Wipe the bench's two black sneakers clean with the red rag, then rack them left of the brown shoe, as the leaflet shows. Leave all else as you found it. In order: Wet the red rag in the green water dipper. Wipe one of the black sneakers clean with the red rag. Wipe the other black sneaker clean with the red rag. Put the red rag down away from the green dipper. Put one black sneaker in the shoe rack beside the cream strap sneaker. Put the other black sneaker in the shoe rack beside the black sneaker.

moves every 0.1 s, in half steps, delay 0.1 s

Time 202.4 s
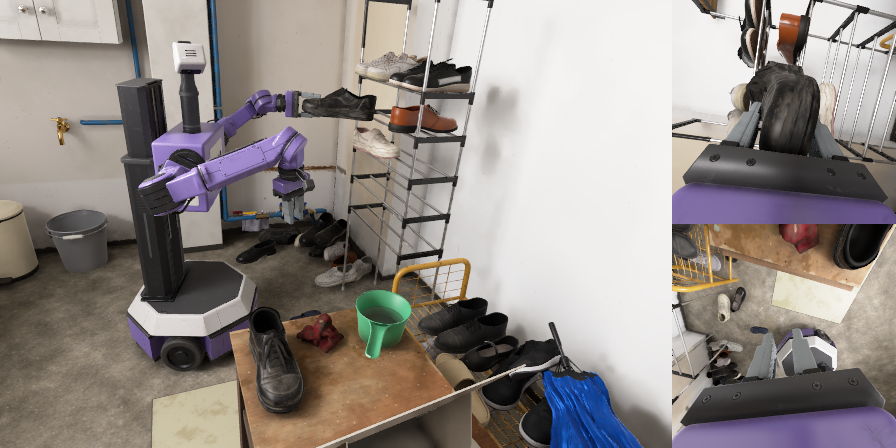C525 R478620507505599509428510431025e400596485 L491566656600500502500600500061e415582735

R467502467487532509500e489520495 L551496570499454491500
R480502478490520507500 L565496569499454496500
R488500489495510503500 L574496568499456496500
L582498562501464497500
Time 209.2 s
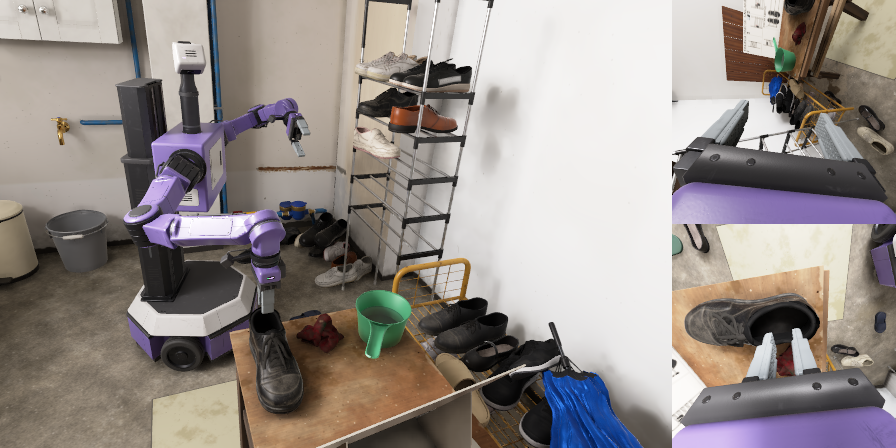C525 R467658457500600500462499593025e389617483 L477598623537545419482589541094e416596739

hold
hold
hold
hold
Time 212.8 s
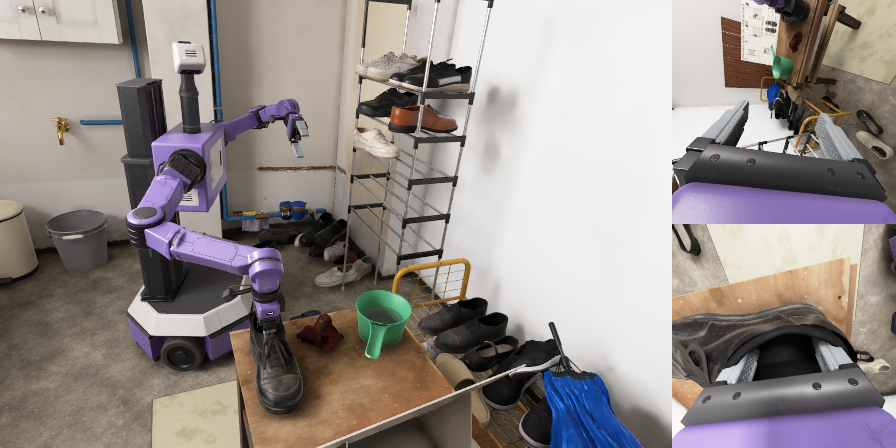C525 R468681455500600500465500594075e388619483 L476598623534545418482589542094e417596738

hold
hold
hold
hold
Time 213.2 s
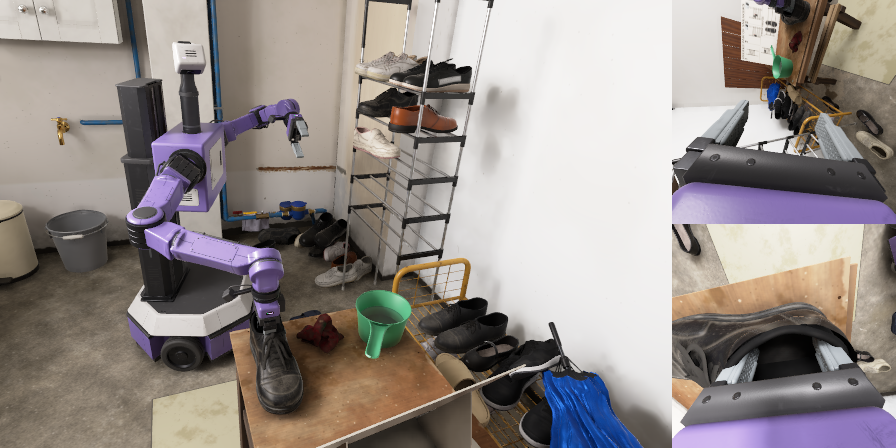C525 R468681455500600500465500594075e388619483 L476598623534545418482589542094e417596738

hold
hold
hold
hold
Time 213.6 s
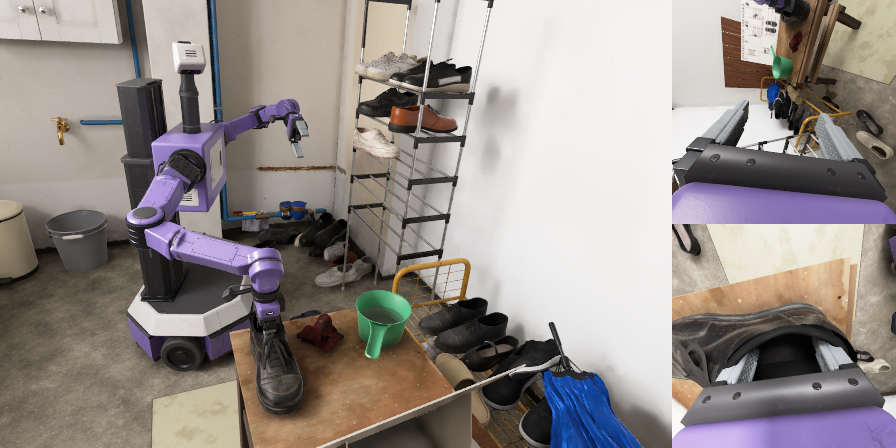C525 R468681455500600500465500594075e388619483 L476598623534545418482589542094e417596738

hold
hold
hold
hold
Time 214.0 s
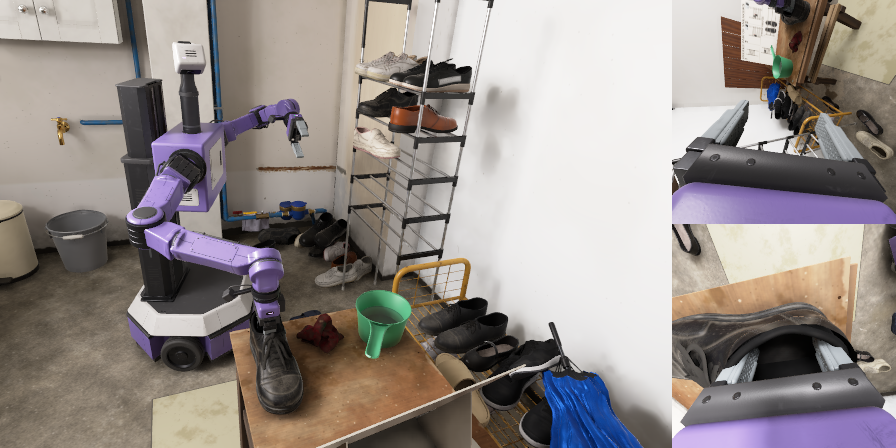C525 R468681455500600500465500594075e388619483 L476598623534545418482589542094e417596738

hold
hold
hold
hold
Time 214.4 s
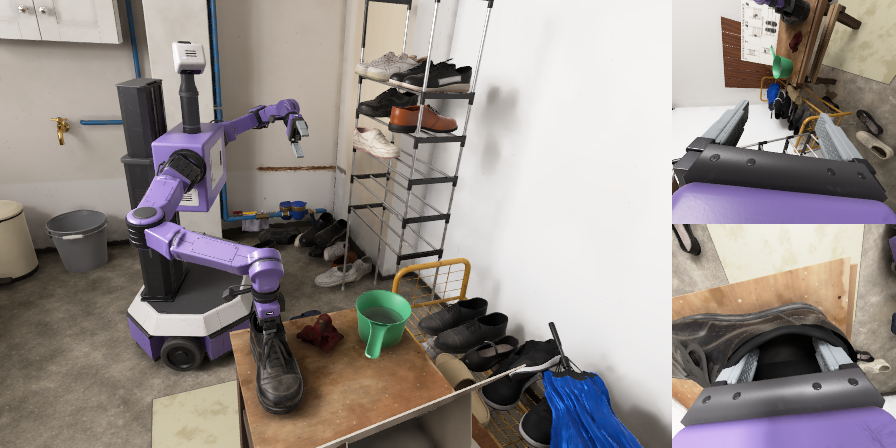C525 R468681455500600500465500594075e388619483 L476598623534545418482589542094e417596738

hold
hold
hold
hold
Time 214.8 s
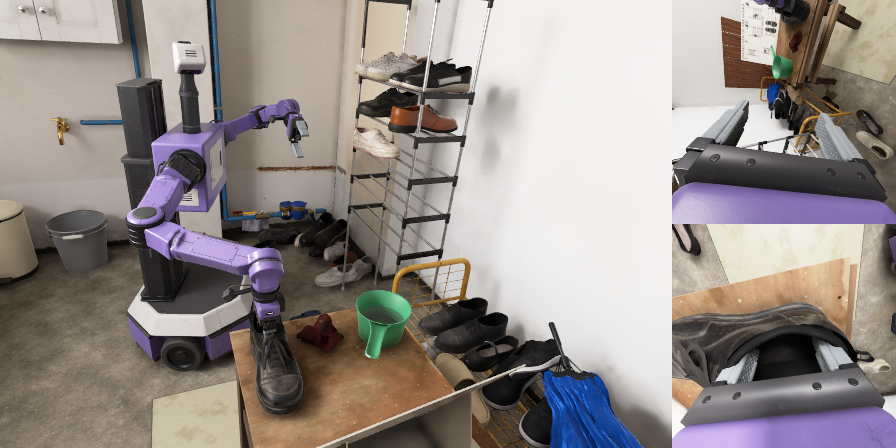C525 R468681455500600500465500594075e388619483 L476598623534545418482589542094e417596738

hold
hold
hold
hold
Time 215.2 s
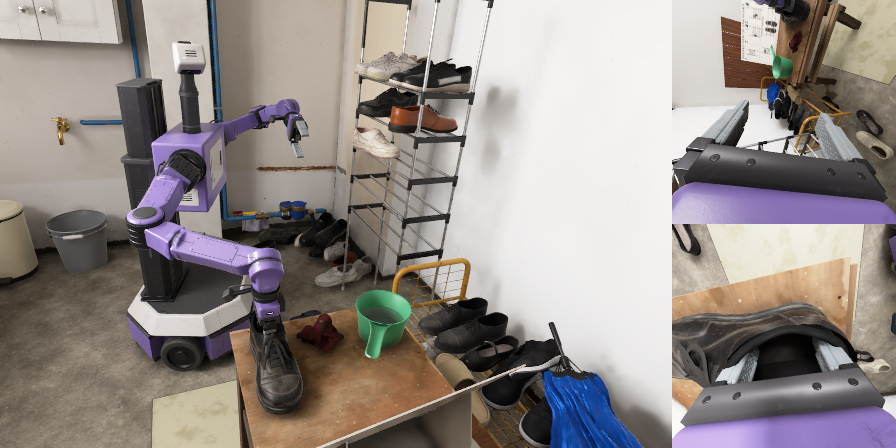C525 R468681455500600500465500594075e388619483 L476598623534545418482589542094e417596738

hold
hold
hold
hold
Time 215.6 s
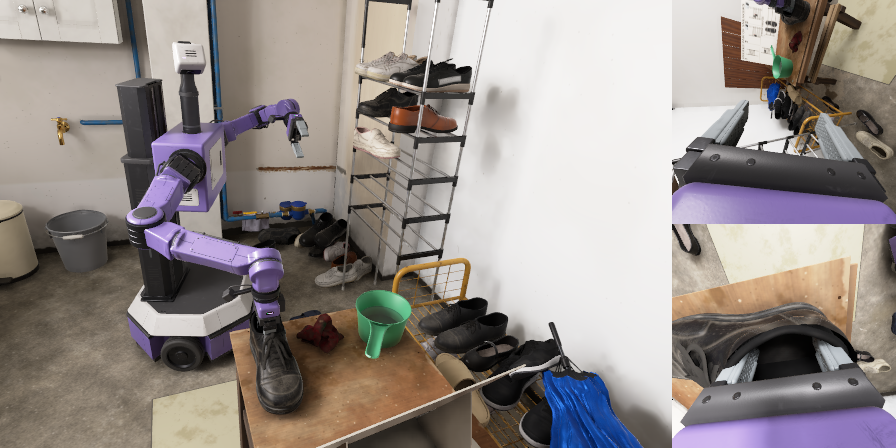C525 R468681455500600500465500594075e388619483 L476598623534545418482589542094e417596738

hold
hold
hold
hold
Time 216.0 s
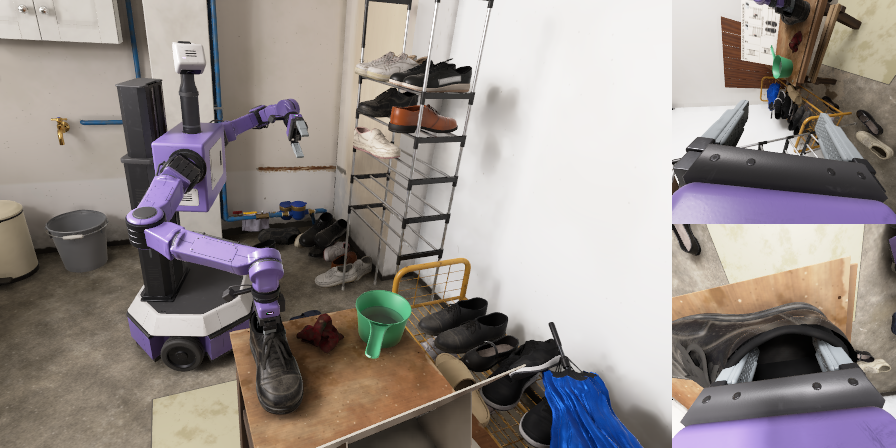C525 R468681455500600500465500594075e388619483 L476598623534545418482589542094e417596738

hold
hold
R498478501
R498454501
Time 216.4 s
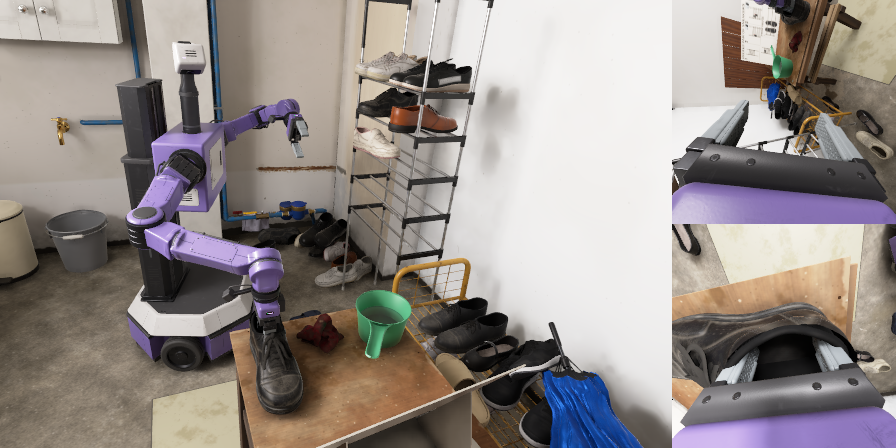C525 R468681455500600500465500594075e388619483 L476598623534545418482589542094e417596738

R501418502
R503394501499500498500
R504378502499498498500
R503376505499494498500 L499500503
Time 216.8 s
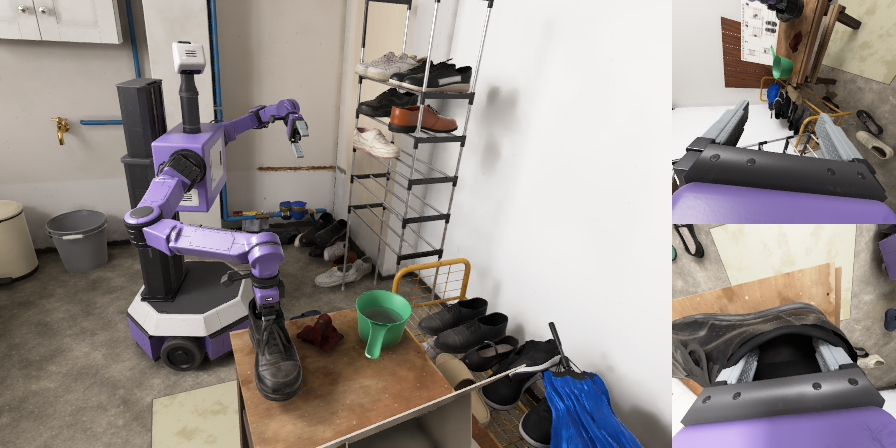C525 R467668455500600501466499594075e388618483 L476598623534545418482589542094e417596738

R504380517497478499500
R506392533497462499500
R507412549497444499500
R508434558499436498500
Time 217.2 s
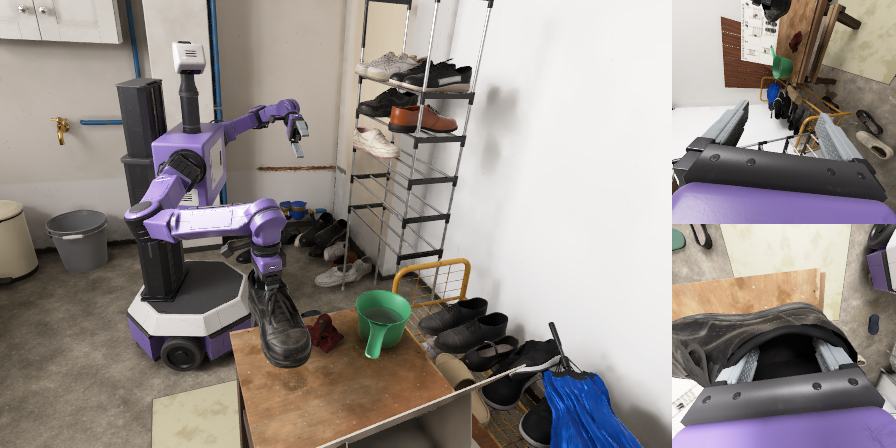C525 R468649459500600501453499588075e390615482 L476598623534545418482589542094e417596738

R509450562498432497500
R507454563498430497500
R508454565498430497500
R507454563499430498500
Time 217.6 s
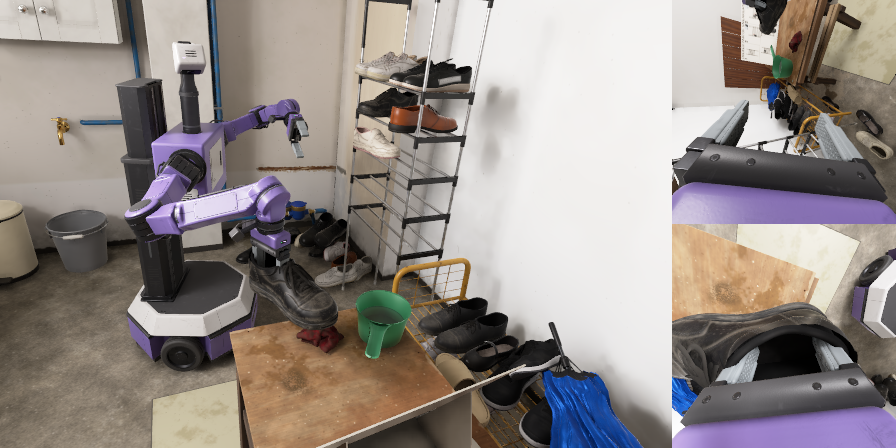C525 R469640470500600501421500562076e390613482 L476599623534545418482589542094e417596738

R507456563499432498500
R507458563499432498500
R507458563499432498500
R507456563499432498500
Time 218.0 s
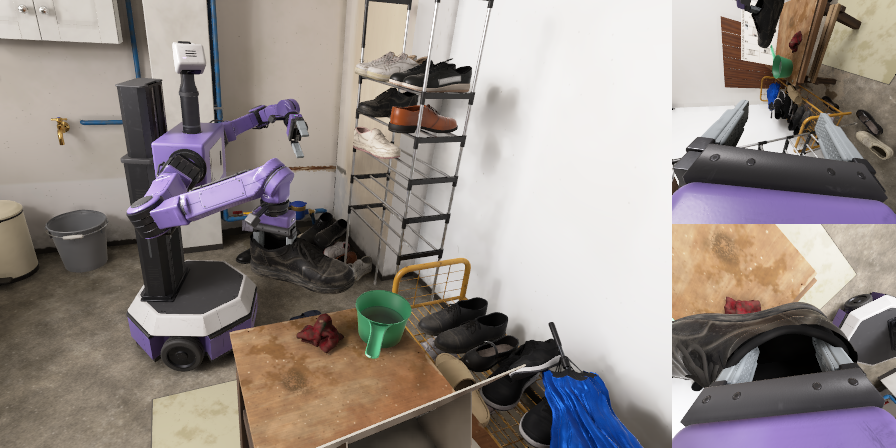C525 R470633481500600501403500523076e392611482 L476599623534545418482589542094e417596738

R507458563501432497500
R507458563499432496500 L500500500
R510462564501434494500 L501500497
R514466566502434496500 L501502497
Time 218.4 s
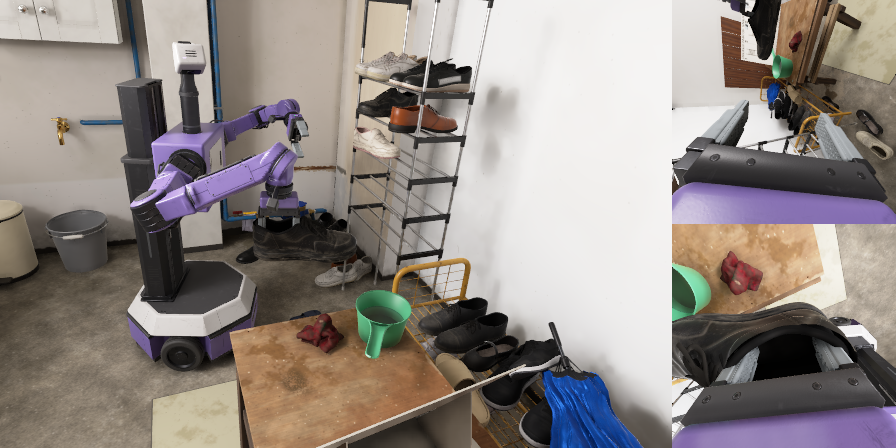C525 R471626492500600501402500481076e395607483 L476599623534545418482589542094e417596738

R522476570507434495500 L501504494
R529484573508434494500 L504506492
R534494576513434491500 L505506487
R540500579516436491500 L506508484
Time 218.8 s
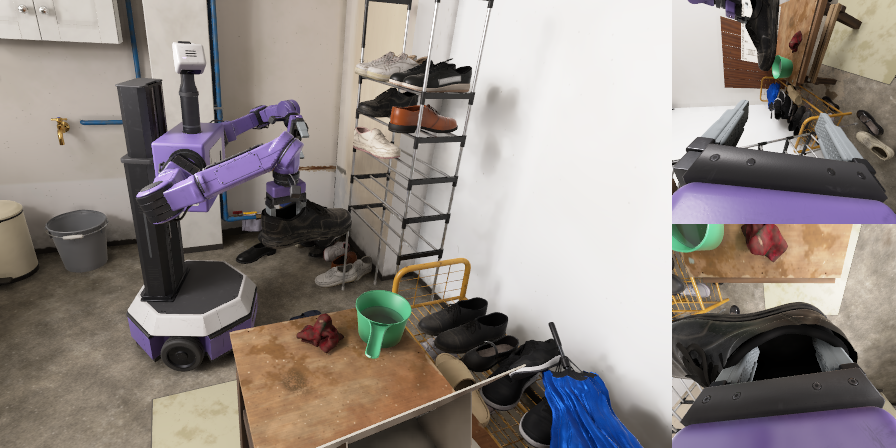C525 R475623504501600505418504443076e399601484 L477599621534545418482589542094e418596738

R545510583520436491500 L506510481
R552514586523438491500 L508512480
R555520586525436490500 L510512479
R555520586525438490500 L508512477
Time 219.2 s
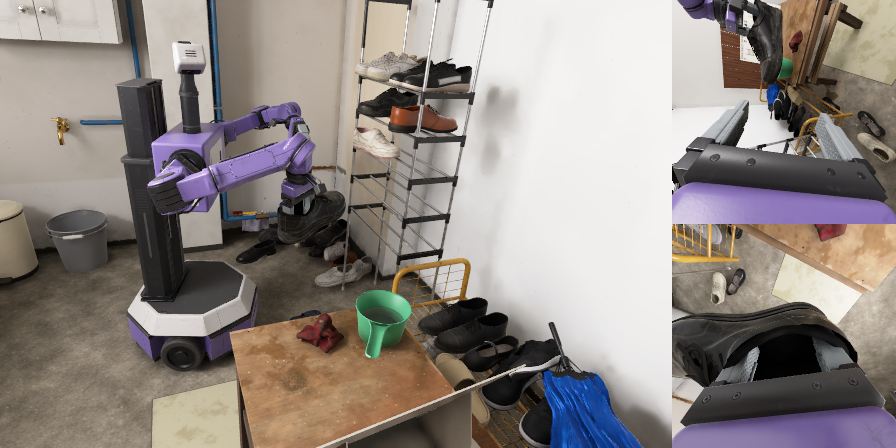C525 R483625519501599517447515416076e405596486 L478601618534546418482589542094e421596736

R555522586525438490500 L508512477
R553522587525438490500 L508512477
R555522586525438490500 L510512479
R555522586526438492500 L510512479
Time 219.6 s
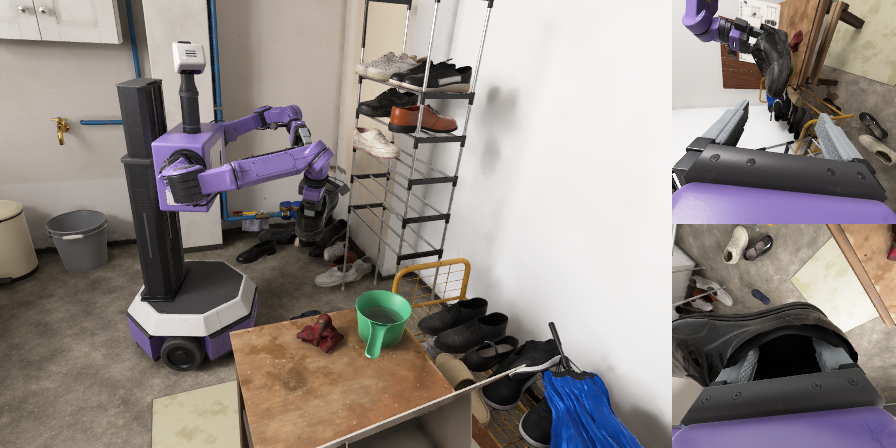C525 R493629534496595530484529406076e415592491 L480603614534545418482589542094e424596733

R554520584526438492500 L508512477e520506484
R551522584524440493500 L508512477
R543518570521448492500 L508510480
R533514555517462493500 L507508485
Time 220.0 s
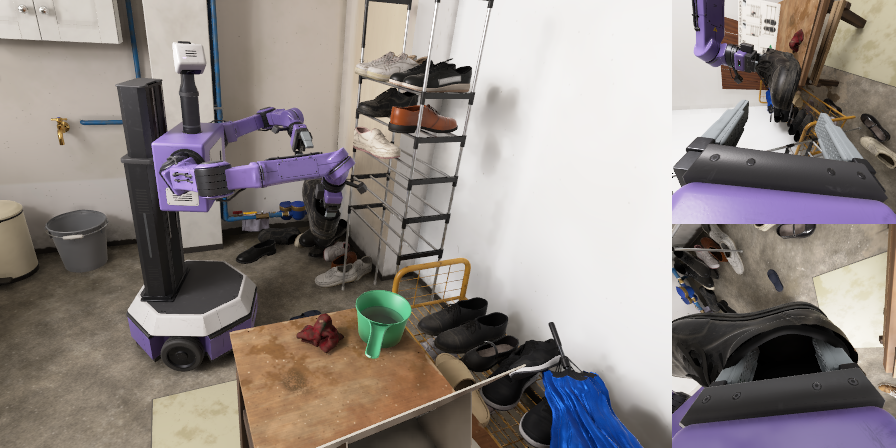C525 R502633549485591540522542412075e429590499 L482606610534546418482589542094e428596730

R519506531511478495500
hold
hold
hold
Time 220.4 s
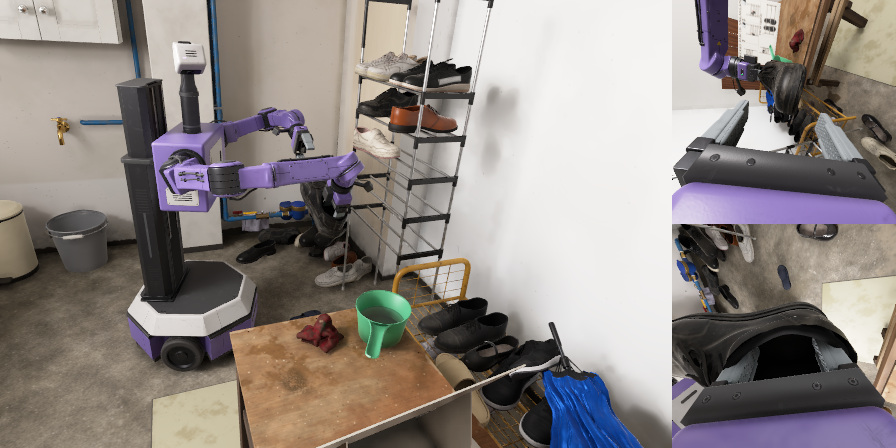C525 R505635554482589542535546419075e435591505 L482607608534545418482589542094e429596729

hold
hold
hold
hold
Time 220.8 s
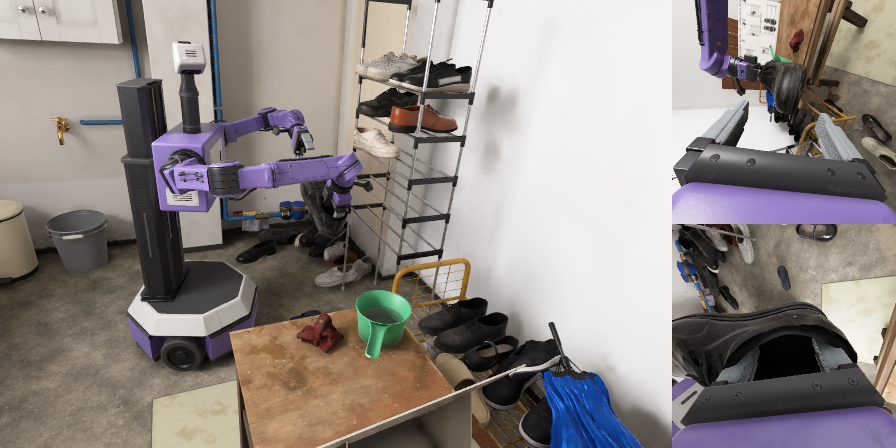C525 R505635554482589542535546418075e435591505 L482607608534545418482589542094e429596729

hold
hold
L501508487499500498500
L502516474498498497500
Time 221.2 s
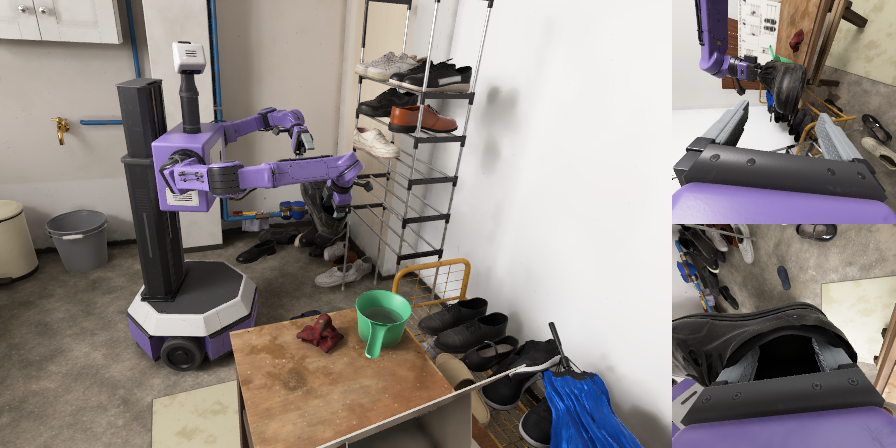C525 R505635554482589542535546418075e435591505 L482606608534545418482589542094e429596729

L504532453497498495500
R500498500 L508538441495498493500
L510542434495498493500
L513540438495498493500
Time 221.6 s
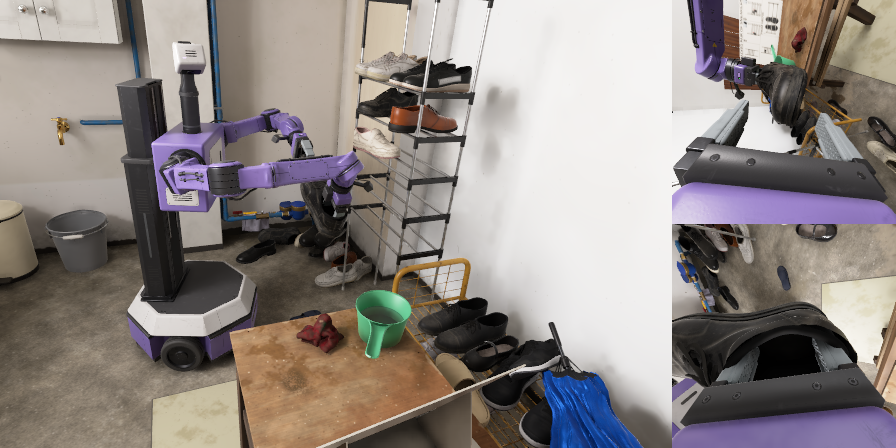C525 R505635554483589542535546418075e435591505 L484612600536543417485590540094e433597725

L516534443
L518528449
L520524452
L520522455
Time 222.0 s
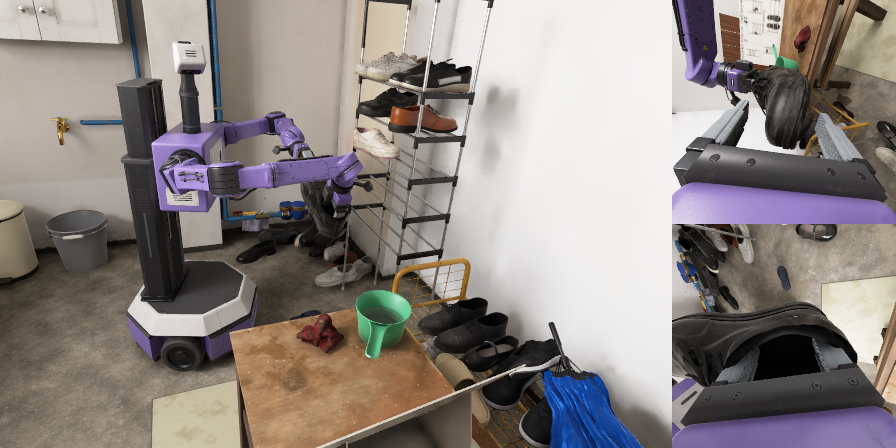C525 R505635554482589542535546418075e435591505 L486618590538541417486591538094e439598717

L517518461
L514512471
L509508484
hold
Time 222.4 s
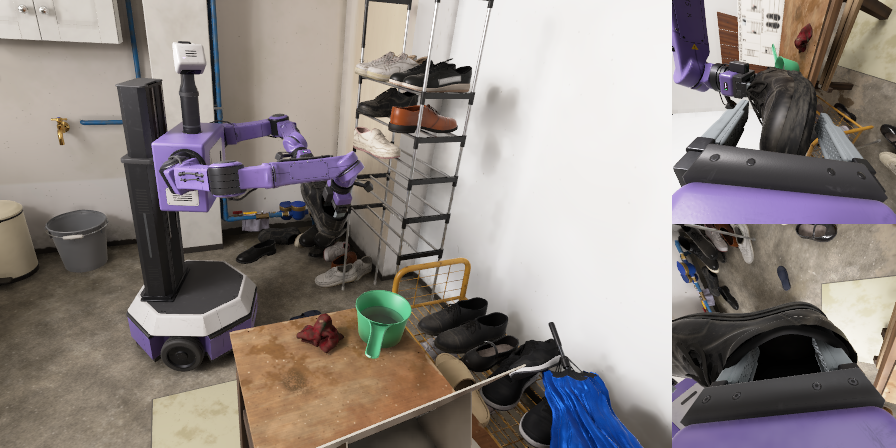C525 R505635554482589542535546418075e435591505 L490621583538541417486591538094e443599710

L500500500
L498498501500500500460
L498498501500500500460
L500498500500500500460
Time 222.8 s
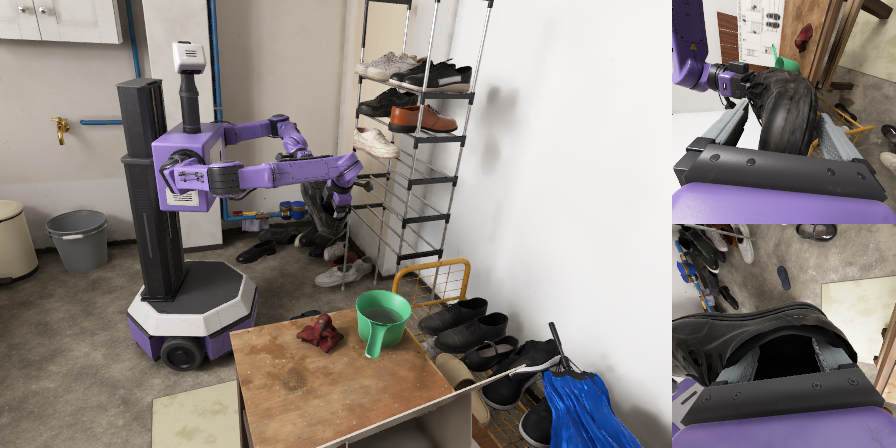C525 R505635554482589542535546418075e435591505 L490621583538541417486591538079e444600709

L500500500500500500460
L500498500500500500490
L500500500499500498490
L500498500499500498490
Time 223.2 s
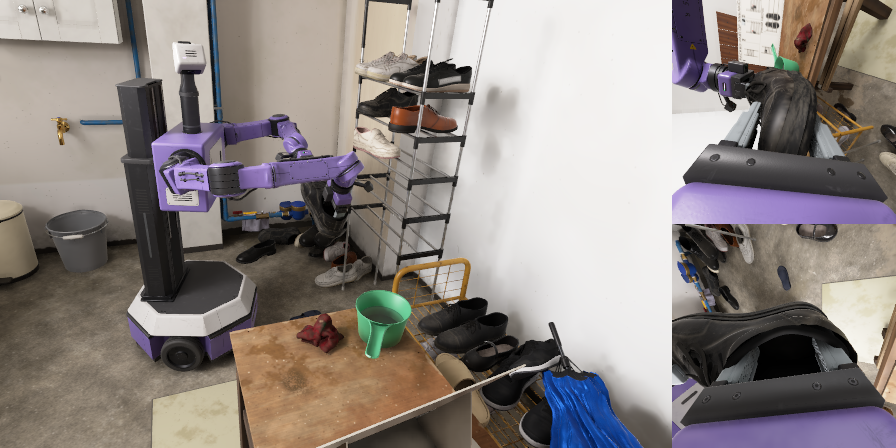C525 R505635554482589543535546418075e435591505 L490621583538541417486591539063e444599709

hold
hold
hold
hold
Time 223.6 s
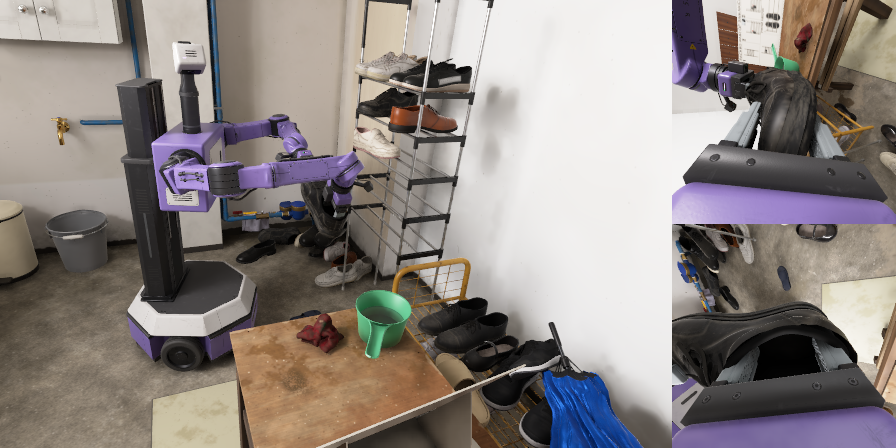C525 R505635554483589543535546418075e435591505 L490621583538541417486591538063e444599709

hold
R498498501501500502490
R498498501501500502490
R500498500501500502490
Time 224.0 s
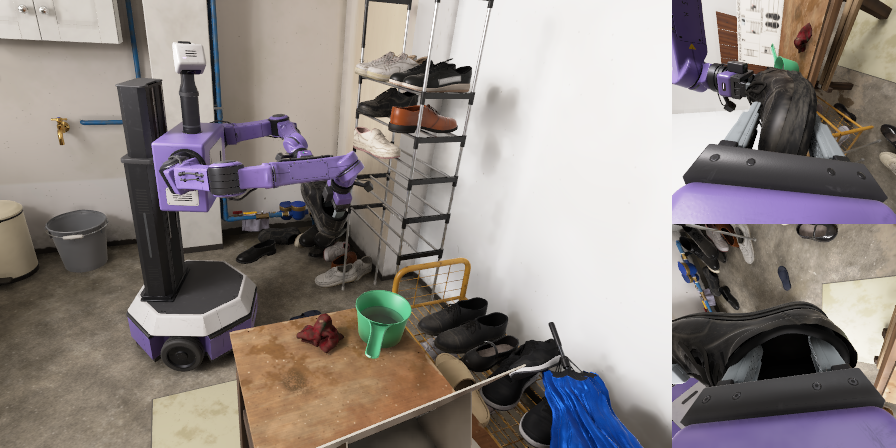C525 R505635554482589543535546418065e435591505 L490622583538541417486591539062e444599709

R500500500500500500461 L498496501497500499490
R500500500500500500500 L498496501497500499490
L498498501497500499490
R501486494
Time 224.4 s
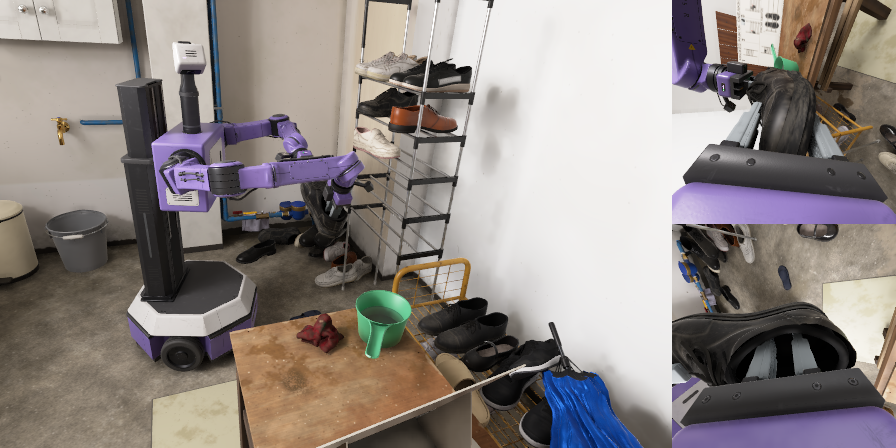C525 R505635554482589543534547418026e435591505 L490622583538541417486591539061e444599709

R506462481
R513436469
R515422463
R515418463
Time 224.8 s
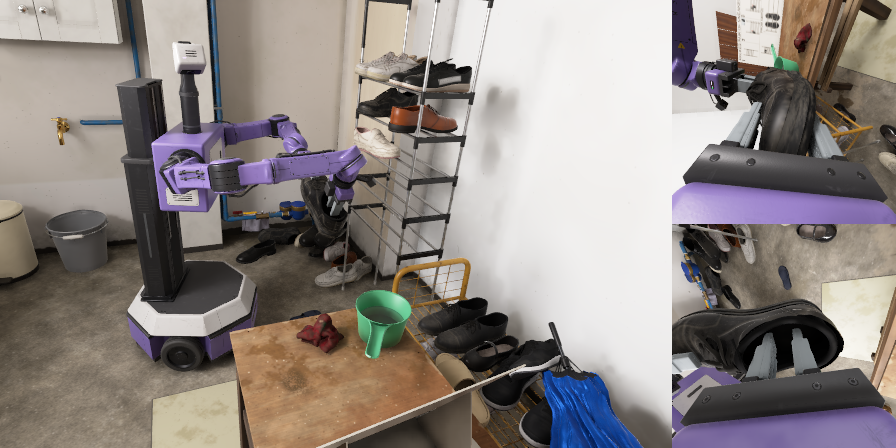C525 R507628550482588543534547419026e436589506 L490622583538541417486591539061e444599709

R515420463
R513432469 L500496500
R506458481
hold
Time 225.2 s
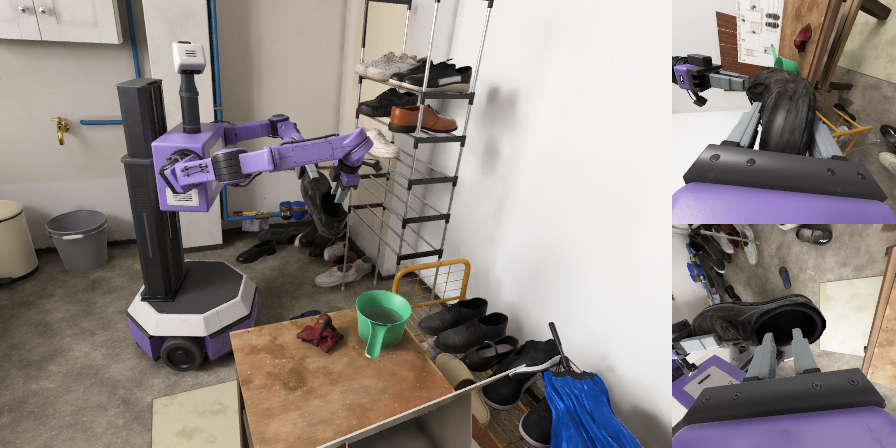C525 R510614544482588543534547419026e438584511 L490622583538541417486591539061e444599709

hold
R500500500
hold
R495500496497504499506 L498488508498496497500
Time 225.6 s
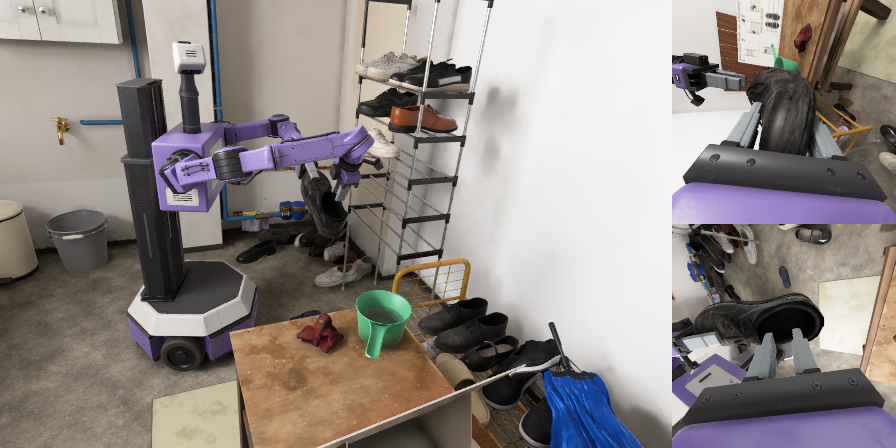C525 R510614544482588543534547418026e438583512 L490622583538541417486591539061e444599709

R488504486493510497500 L495470521495488496500e490504521
R477510474485522493517e459506451 L489444540493476493500e482500534
R464516459477532492500e440510435 L481416560488464489500e473494545
R455520449470540489513 L476394575485456486500e467480550
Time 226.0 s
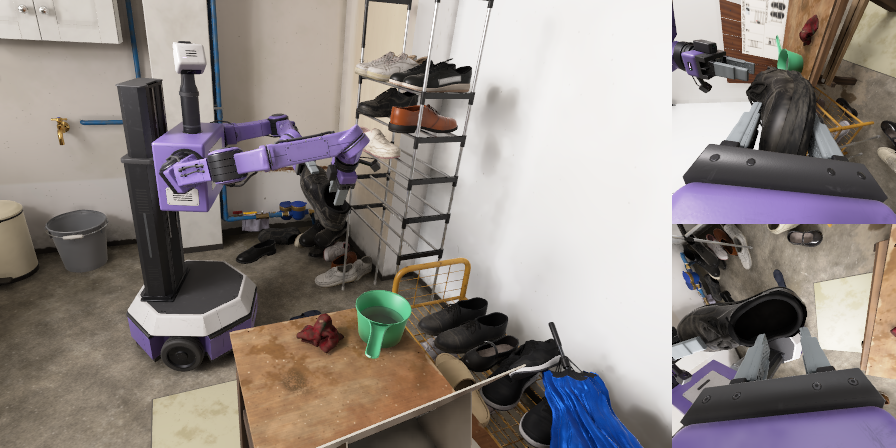C525 R507615541487591539529541414045e435583508 L489616587546539420484592536061e443599711

R450520442468544488500 L474382581483452485500e464468547
R450520442468546488512 L472382585484450487500e463456538
R450520442469546487500 L472384585484450487500
R449522440469544490513 L473384587485450486500
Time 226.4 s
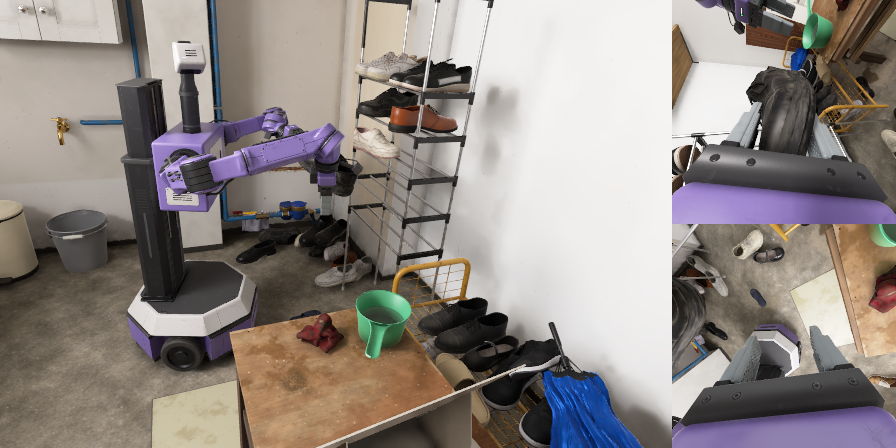C525 R499619531502597523506522403070e422586496 L484597602571528435483596523061e437594719

R449520440469544490500 L472382585484450484500
R450518442469542490509 L473388584484450484500
R456516448472538491500 L480398580486448483500
R464512459478530493500 L490416570489448484500
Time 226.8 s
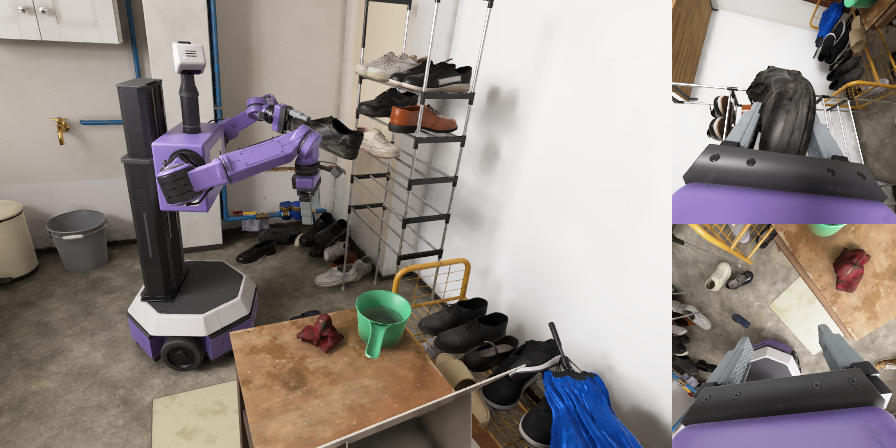C525 R490622521513599502480505402092e410591489 L480577617589517459485598510061e429582723

R475508471485522496500 L504440555493450483500e481434469
R486504483492512498500 L515462543496452483500
R494502492496506501500 L524478532499452484500
R498502497 L528486527499452484500
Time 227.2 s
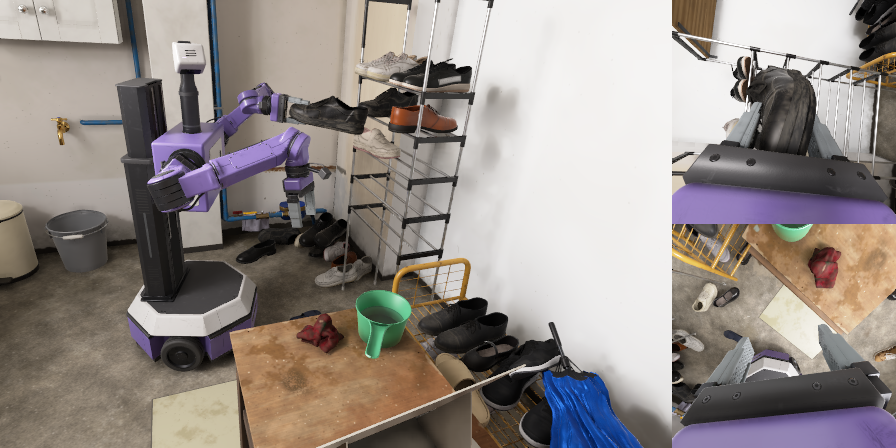C525 R486624516516598492468497405092e405594486 L480568627599507488493600502061e425570719

L532488524499452484500
L543490531500454486500
L565492538501456487500
L590494545500462490500
